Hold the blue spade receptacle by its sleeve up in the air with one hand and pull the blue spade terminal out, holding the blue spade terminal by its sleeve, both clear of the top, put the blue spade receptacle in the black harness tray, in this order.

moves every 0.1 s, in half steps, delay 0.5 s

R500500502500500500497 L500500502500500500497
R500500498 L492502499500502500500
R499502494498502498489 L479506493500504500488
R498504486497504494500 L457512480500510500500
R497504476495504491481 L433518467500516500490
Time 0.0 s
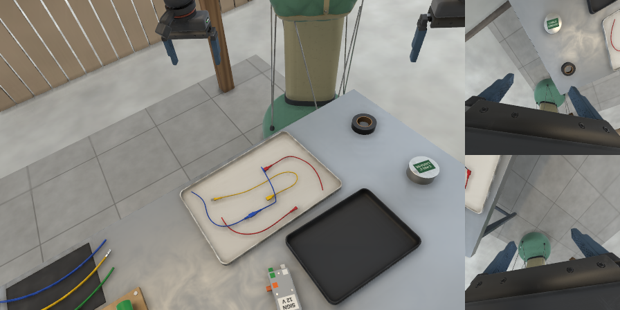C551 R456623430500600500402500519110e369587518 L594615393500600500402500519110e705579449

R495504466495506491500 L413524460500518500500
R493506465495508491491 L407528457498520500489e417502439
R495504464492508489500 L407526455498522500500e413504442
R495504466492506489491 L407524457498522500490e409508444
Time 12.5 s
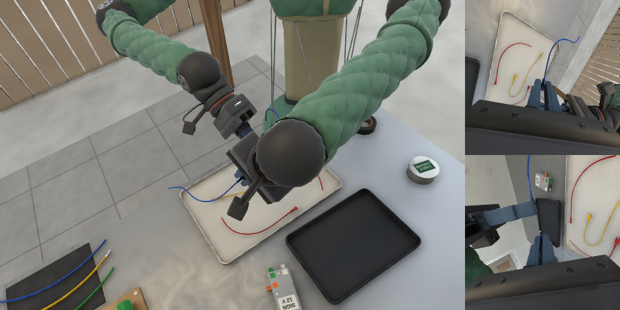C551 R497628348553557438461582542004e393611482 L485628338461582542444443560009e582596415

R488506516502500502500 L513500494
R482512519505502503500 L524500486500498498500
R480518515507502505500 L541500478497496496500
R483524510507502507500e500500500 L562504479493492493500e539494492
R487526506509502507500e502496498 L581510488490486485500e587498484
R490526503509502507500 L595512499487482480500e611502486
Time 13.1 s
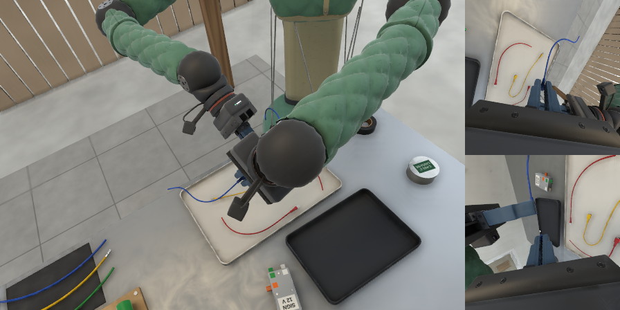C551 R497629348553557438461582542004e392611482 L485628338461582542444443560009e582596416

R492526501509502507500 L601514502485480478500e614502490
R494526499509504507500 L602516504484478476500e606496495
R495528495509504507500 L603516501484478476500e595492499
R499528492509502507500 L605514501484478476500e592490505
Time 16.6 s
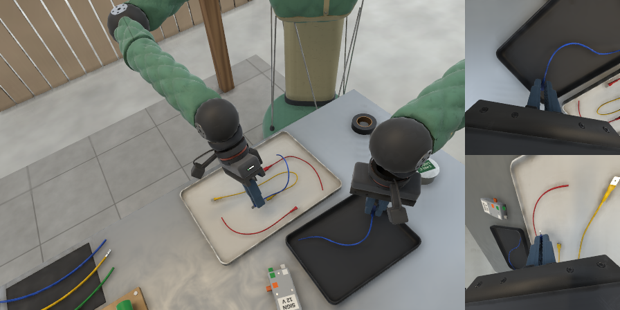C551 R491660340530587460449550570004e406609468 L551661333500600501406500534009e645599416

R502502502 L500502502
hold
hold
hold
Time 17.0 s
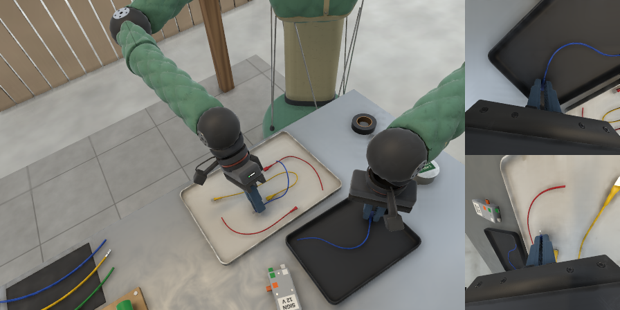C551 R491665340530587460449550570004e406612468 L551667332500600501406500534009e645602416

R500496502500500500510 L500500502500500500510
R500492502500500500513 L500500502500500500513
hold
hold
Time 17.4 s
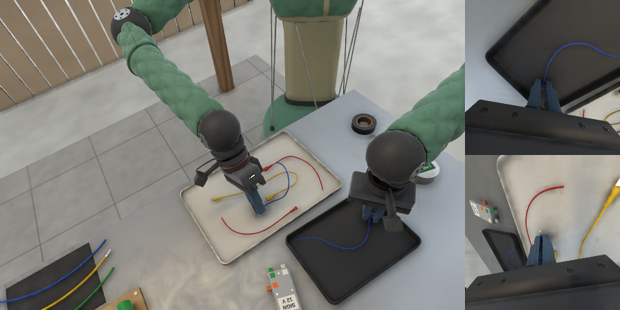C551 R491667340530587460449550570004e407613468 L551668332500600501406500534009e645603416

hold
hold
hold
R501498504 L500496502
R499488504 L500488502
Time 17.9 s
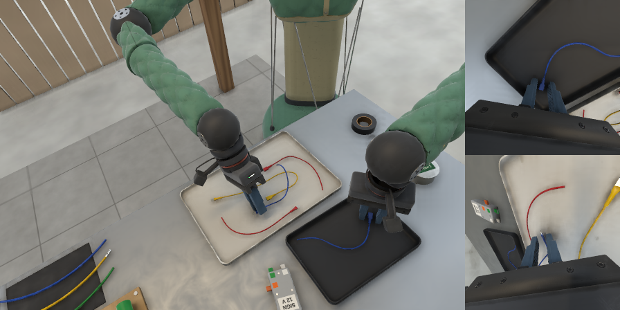C551 R491666340530587460449550570017e407612468 L551668332500600501406500534022e644603416

R497476507 L500476502
R493456511 L500454502e494480499
R490438516 L500434502e494470499
R488426518 L501424504e493464497
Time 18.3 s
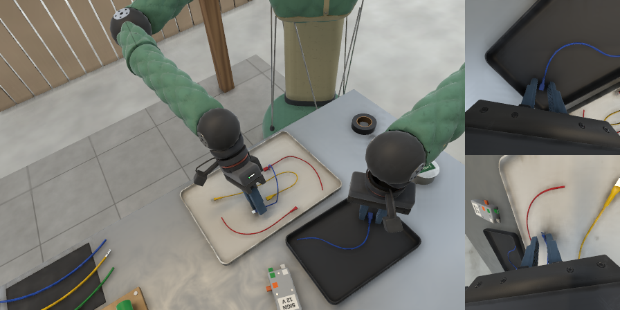C551 R491666340530587460449550570017e407612468 L551668332500600501406500534022e644603416

R491428520 L500426502e493468497
R488430518e496488499 L500426500e492470497
R490424514e493466505 L500424500
R492454515 L503450504
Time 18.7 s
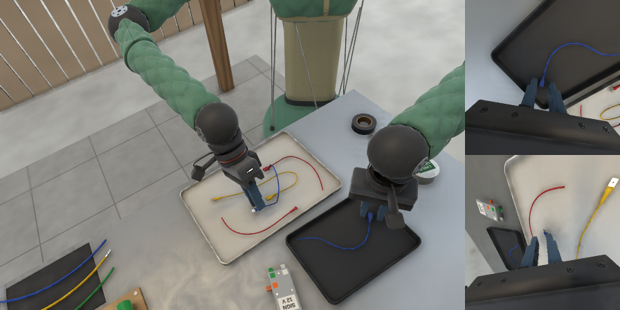C551 R490661341529587460449550570017e405610469 L551663332500600501406500534022e645600416

R495466509 L500466502
R499490506 L500488502
R500494502
hold
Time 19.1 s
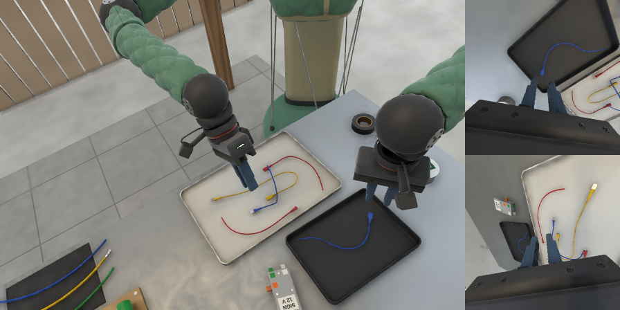C551 R488644344529587460449550570017e401603472 L551646332500600501406500534022e645591416

hold
hold
hold
hold
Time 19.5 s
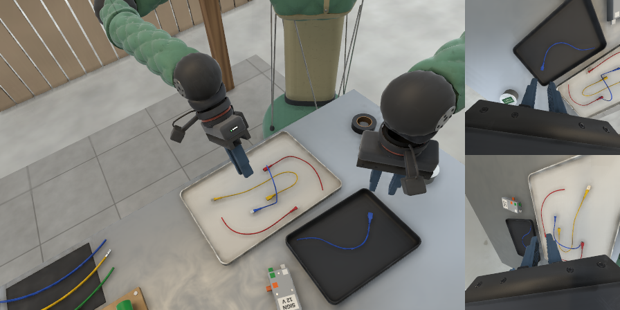C551 R486637346530587460449550570017e400598473 L551638332500600501406500534022e645587416

hold
hold
hold
hold
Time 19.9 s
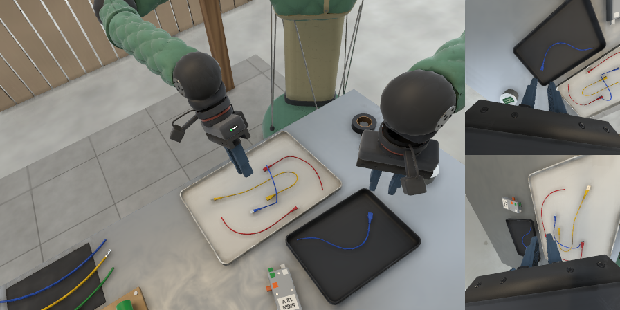C551 R486636346530587460449550570017e400598473 L551638332500600501406500534022e645587416

hold
hold
hold
hold
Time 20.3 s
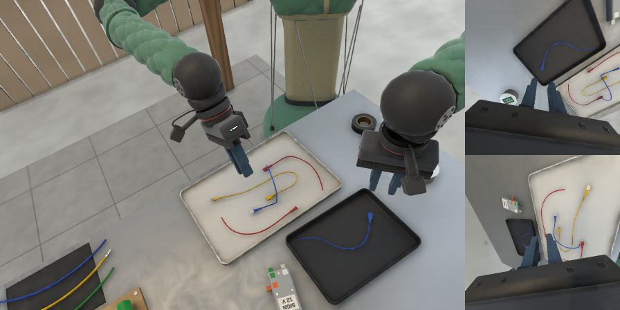C551 R486637346530587460449550570017e400598473 L551638332500600501406500534022e645587416

hold
hold
hold
hold
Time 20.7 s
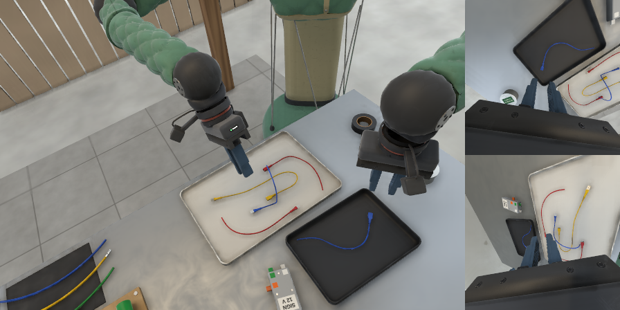C551 R486637346530587460449550570017e400598473 L551638332500600501406500534022e645587416

done
